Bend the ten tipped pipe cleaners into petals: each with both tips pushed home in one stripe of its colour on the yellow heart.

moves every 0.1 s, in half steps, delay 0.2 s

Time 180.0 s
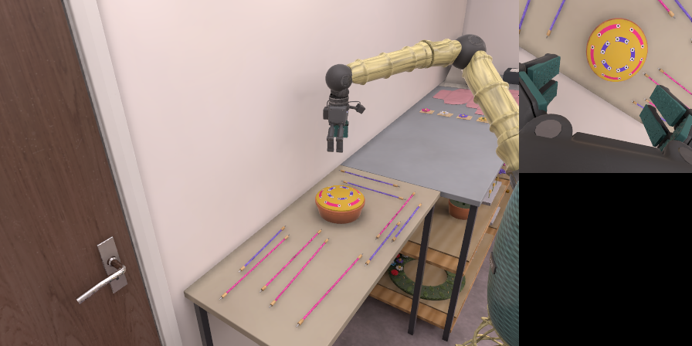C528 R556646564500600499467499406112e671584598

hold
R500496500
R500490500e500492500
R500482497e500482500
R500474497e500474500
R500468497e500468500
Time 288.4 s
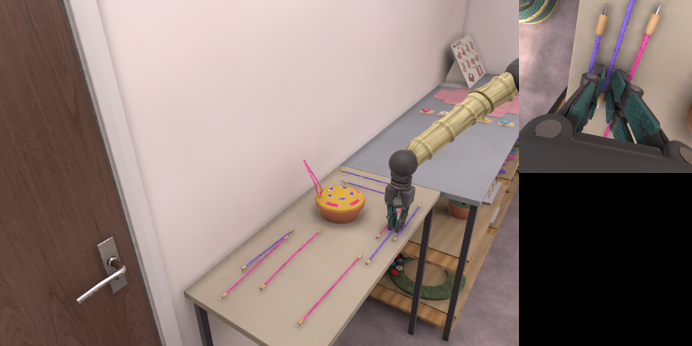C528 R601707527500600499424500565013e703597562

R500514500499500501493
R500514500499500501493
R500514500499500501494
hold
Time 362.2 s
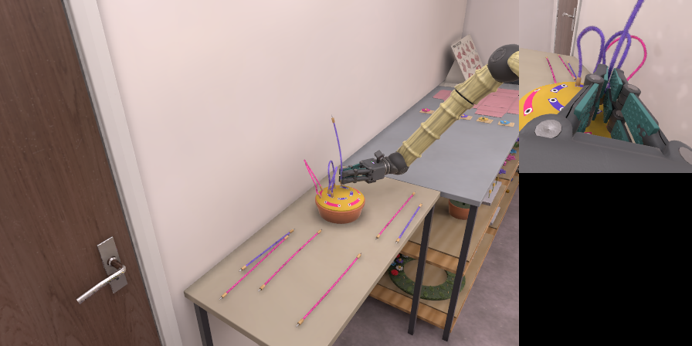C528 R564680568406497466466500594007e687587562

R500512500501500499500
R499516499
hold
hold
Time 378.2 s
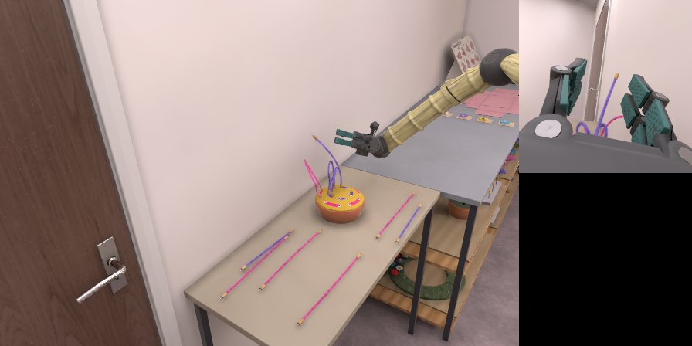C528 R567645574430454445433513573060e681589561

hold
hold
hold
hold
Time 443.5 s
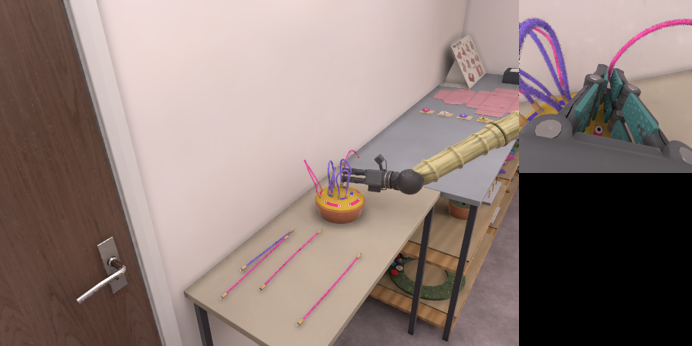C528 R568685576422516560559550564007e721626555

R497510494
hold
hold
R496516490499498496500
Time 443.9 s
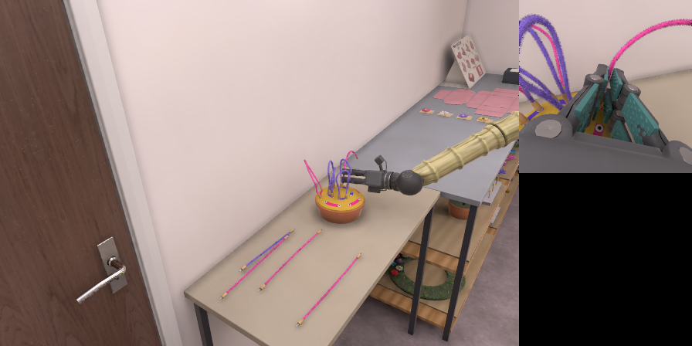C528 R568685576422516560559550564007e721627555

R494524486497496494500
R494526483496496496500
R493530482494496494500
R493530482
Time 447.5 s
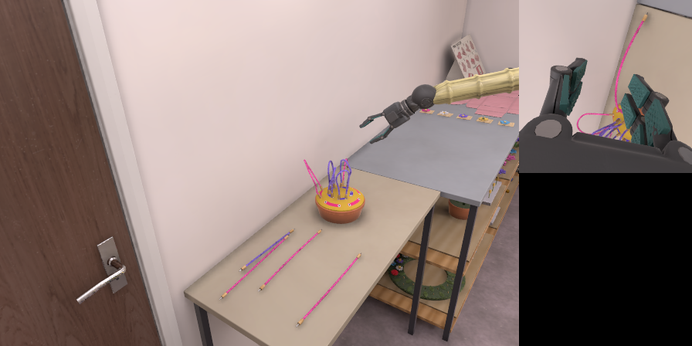C528 R596661610429566525545569444060e745594557

R496586552476516496500
R496574547482512496500
R498560537486508497500
R499540527493506499500
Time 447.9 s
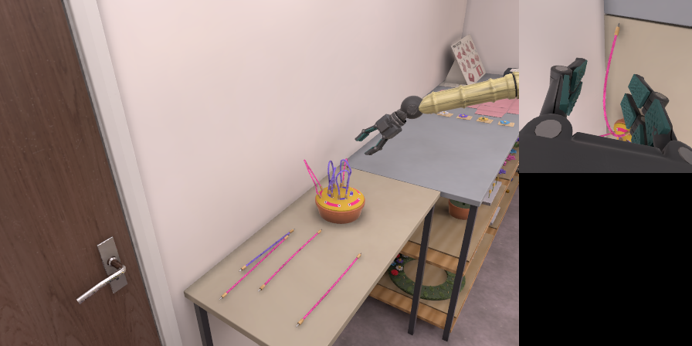C528 R595679622433572518538555426060e734602559

R499526516
R500512506
hold
hold
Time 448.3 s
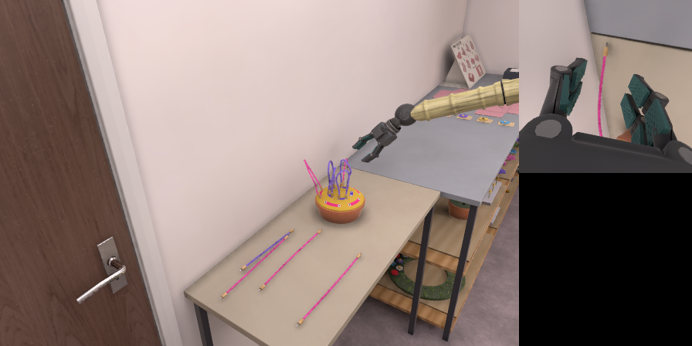C528 R595688627434573517536550422060e730605559

R499496499500500500500
R499498499
hold
hold
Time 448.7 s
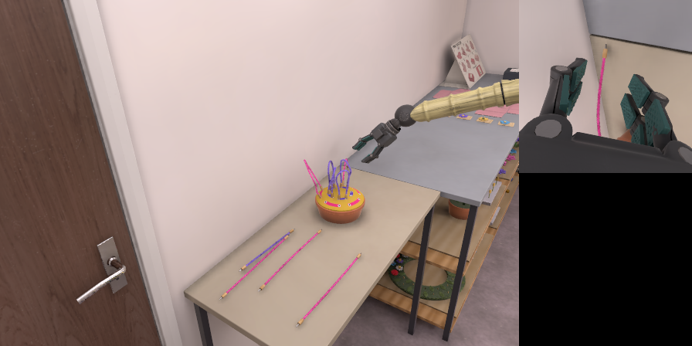C528 R595688627434573517536551422060e730605559

hold
hold
R500496497
hold
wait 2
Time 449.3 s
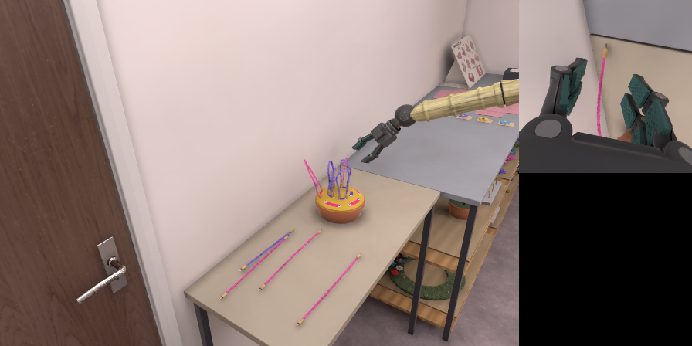C528 R595688627434573517536551422060e730605559

R483514506501486487488
R466528512503470477480
R449540515502460469500
R449544518504456465500
R459530510504466473500
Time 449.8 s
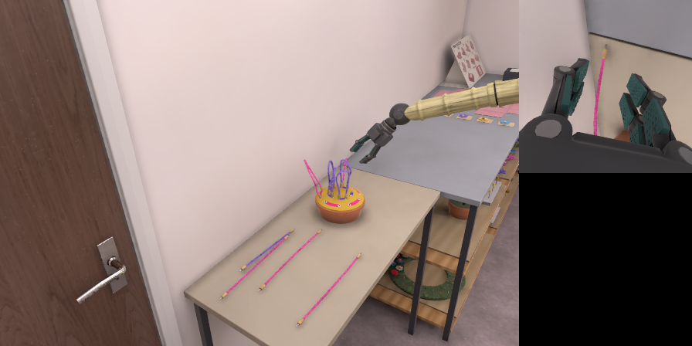C528 R591692629441580508553546429039e715608560

R476518505504478482500
R492506503
hold
hold
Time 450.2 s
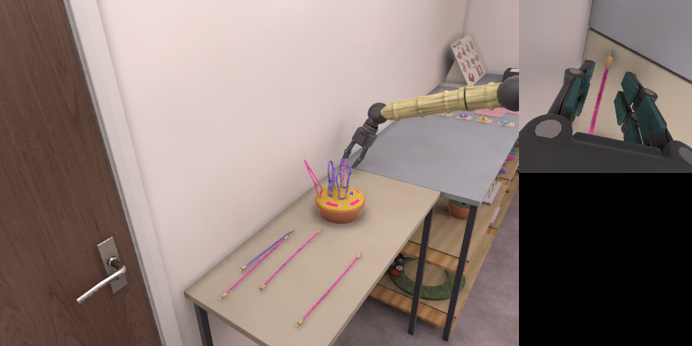C528 R583698632455589498575536445040e697611560

hold
hold
hold
R493512499501500499489
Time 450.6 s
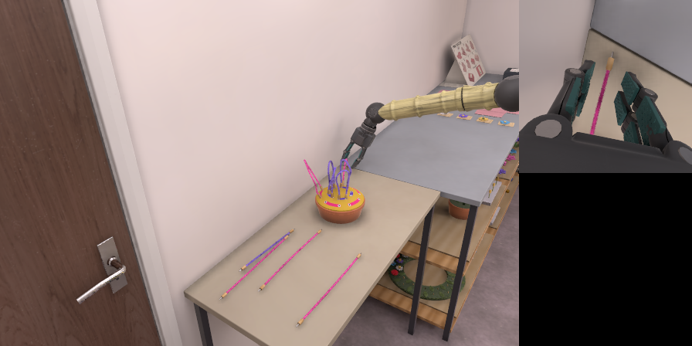C528 R583699632456590498575536445040e697611560

R487524499503500497484
R484526496e480520495
R489518497503500500500
R496508499503500500500
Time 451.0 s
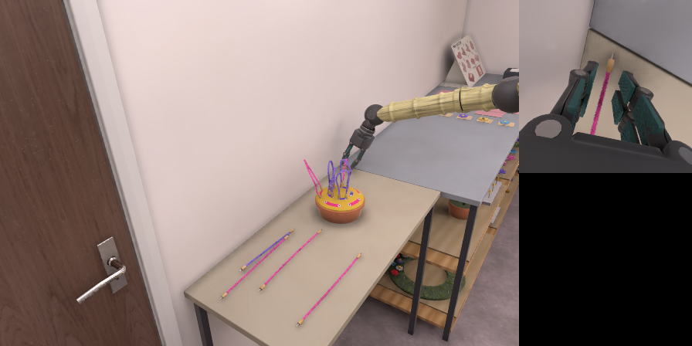C528 R581702632457590499576535445024e693613559

R500500500501500499500
hold
R500500497500500500476
hold
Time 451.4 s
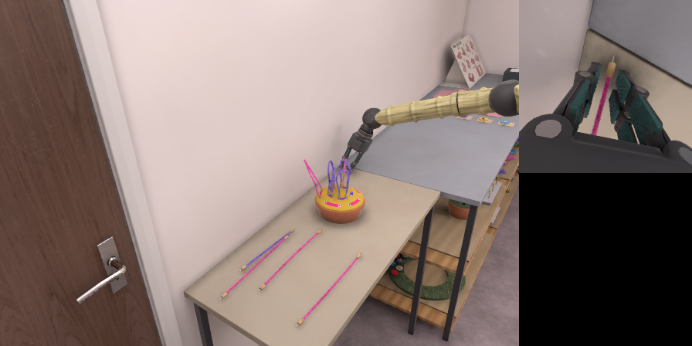C528 R581704632457590500576536445024e693614559

hold
R499498499
hold
hold
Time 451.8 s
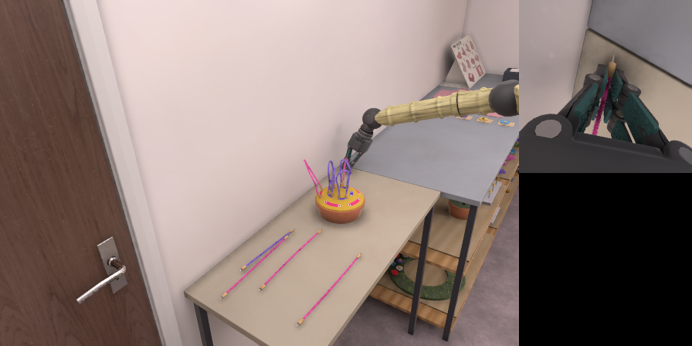C528 R581704632457590500576536445007e693614559

hold
hold
R499474499
R499450499497502500500
R499424496492506503500
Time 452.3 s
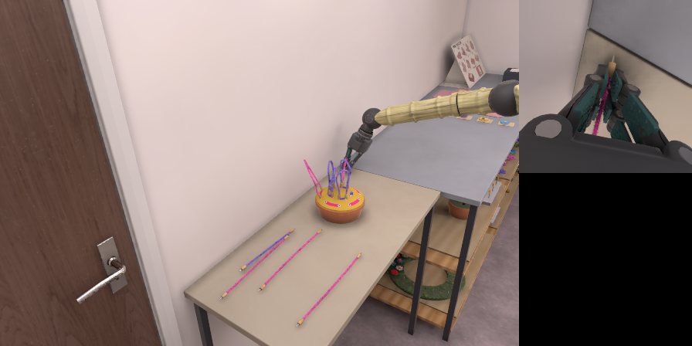C528 R580702632457590500576536445007e693613559

R496410493484510504500
R491408483477514506500
R484414470472518509500
R477420458466520509500
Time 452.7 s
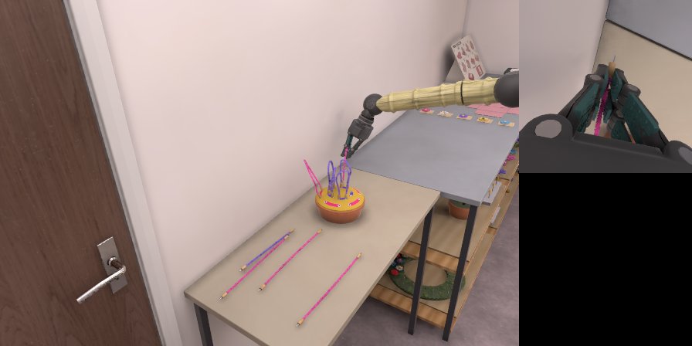C528 R579682629453588492568531434007e697606561

R473426445462520507500
R467434434459520508500
R465444430455522506500
R464458423451524505500e506516497
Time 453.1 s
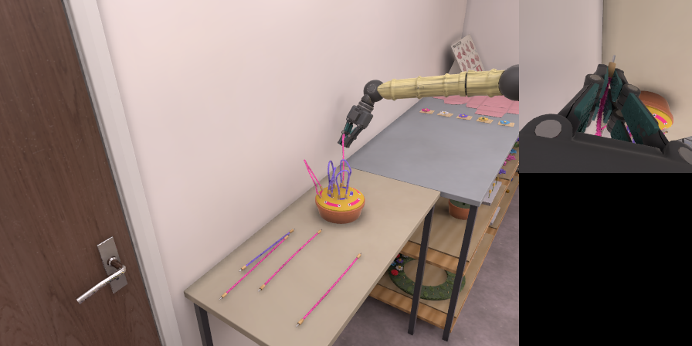C528 R573668619446581478557516419007e700602562

R461472417446524503500e501524496
R459490418445522502500
R461508423448520499500
R461526425449516498500
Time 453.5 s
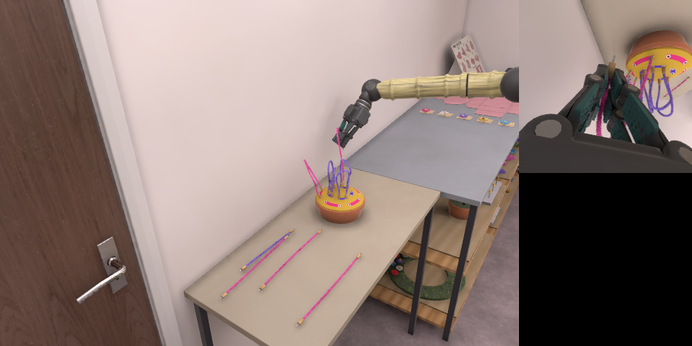C528 R565662602438568460541483410007e700605561

R461538428453514496500
R458548437463510498500
R458554445473508499500
R460554452484504499500
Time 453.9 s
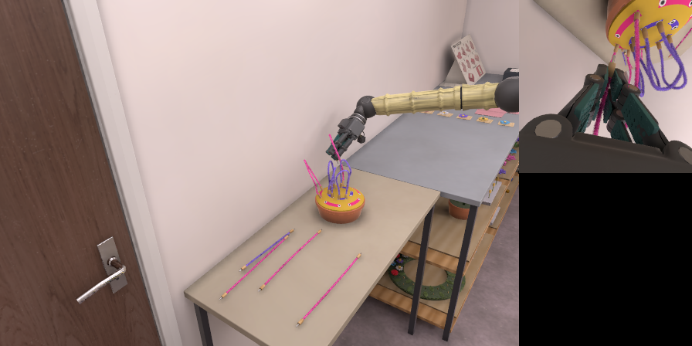C528 R556670587435553446531453417007e695614559

R466548464493502499500
R476532473
R486518483
R494506494
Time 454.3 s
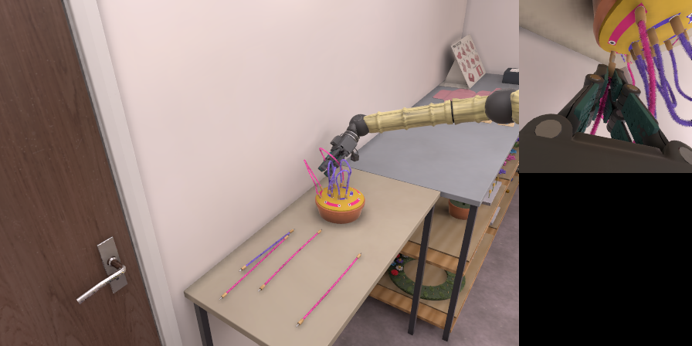C528 R548681579434549443528446421007e688620557

R499502499
hold
hold
R501502499
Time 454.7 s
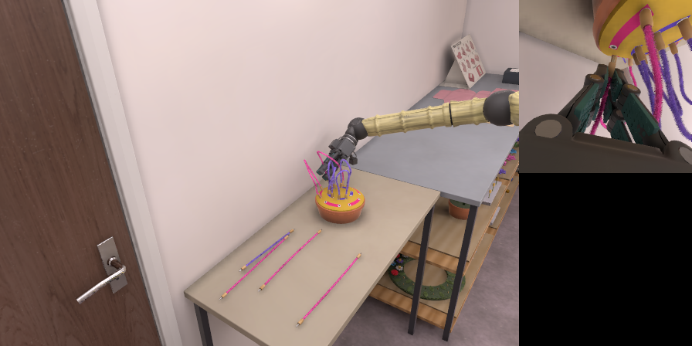C528 R547681578434549443528446421007e688621556

R501506499
R500506500
R500506500
R501504499
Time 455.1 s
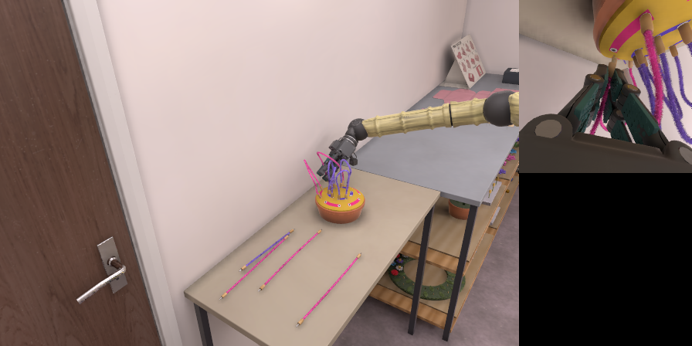C528 R548682578434549443528446421007e688621556

R501504496
R501504493
R501508493
R503508494
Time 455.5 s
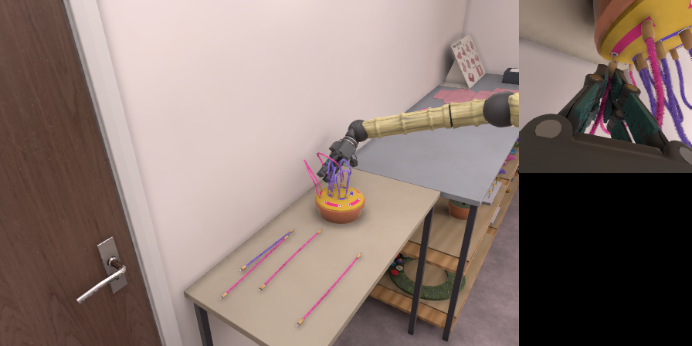C528 R548684578434549443528446421007e688622556

R504512493
hold
R503508494
hold
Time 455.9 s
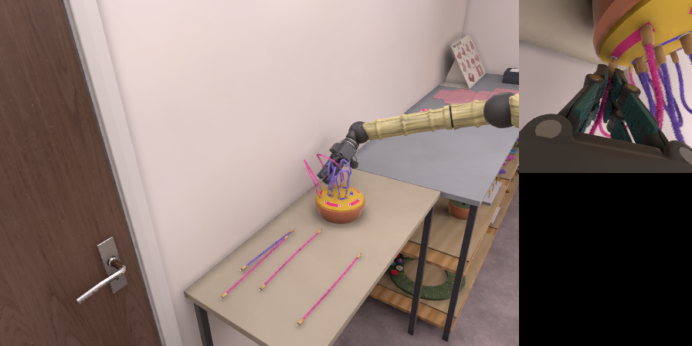C528 R548685577433548444529447420007e688623556

hold
R506512491
R507520487
R508524486500498497500
R508528483
